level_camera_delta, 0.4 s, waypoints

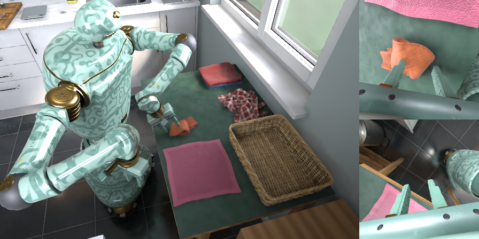R -160 707 398, 1 100 -1, -89 1 46, 36. L -50 802 717, 43 90 11, -87 44 -21, 54. Base. Camera 840, -1 72 69, 100 2 0

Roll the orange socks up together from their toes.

L506513503500500500473
